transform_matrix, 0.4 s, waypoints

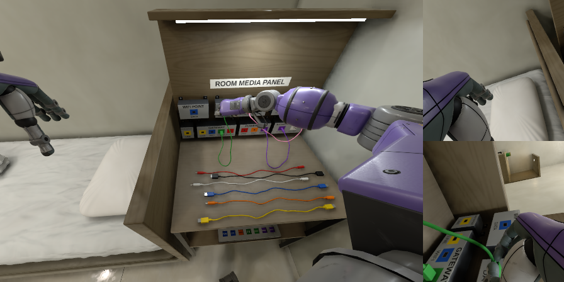R 584 -329 995, 66 -16 -73, 38 92 14, 0, tips 20 38 106, 19 56 107, 7 44 73, -10 40 65. L 467 153 1188, 0 0 -100, -100 0 0, 96, tips 15 12 123, 21 -106 124, 4 -106 125, -13 -107 122. Base. Head -27 46. Camera 129 -36 1377, 62 -31 -72, -45 -89 0
right matrix: -0.646 0.377 0.664 0.584 0.369 0.915 -0.161 -0.329 -0.668 0.141 -0.731 0.995; gripper: 0.000; thumb: 0.020 0.038 0.106; index: 0.019 0.056 0.107; middle: 0.007 0.044 0.073; ring: -0.010 0.040 0.065
left matrix: 0.000 -1.000 0.002 0.467 -1.000 0.000 -0.003 0.153 0.003 -0.002 -1.000 1.188; gripper: 0.096; thumb: 0.015 0.012 0.123; index: 0.021 -0.106 0.124; middle: 0.004 -0.106 0.125; ring: -0.013 -0.107 0.122
base: 0.000 0.000 0.000
head: -0.467 0.799

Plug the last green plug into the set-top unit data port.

right matrix: -0.642 0.380 0.666 0.593 0.371 0.914 -0.164 -0.337 -0.671 0.141 -0.728 0.995; thumb: 0.019 0.046 0.102; index: 0.020 0.049 0.104; middle: 0.007 0.044 0.069; ring: -0.010 0.040 0.061
left matrix: 0.000 -1.000 0.001 0.468 -1.000 0.000 -0.002 0.153 0.002 -0.001 -1.000 1.187
